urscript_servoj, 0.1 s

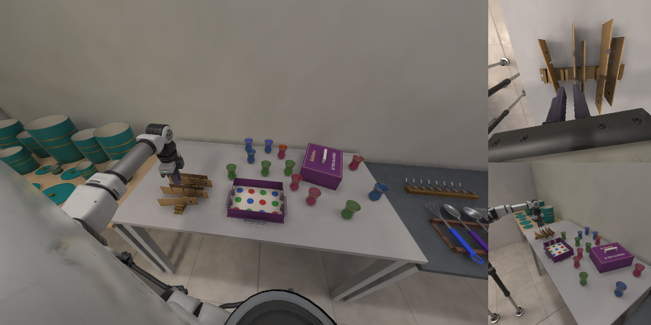R joints -103 94 89 83 86 92 -102, 517 513 124, 0 0 -100, 85 53 0, 13. Torso joints 628. Base. Camera 244 41 628, 66 37 -65, 49 -87 0
servoj([-1.8036, 1.6393, 1.5462, 1.4534, 1.5067, 1.6072, -1.7753])
rq_move(224)
set_torso([0.628])
set_base([0.000, 0.000, 0.0000])

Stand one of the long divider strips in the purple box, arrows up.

servoj([-1.7721, 1.6177, 1.5651, 1.4263, 1.5276, 1.5868, -1.6458])
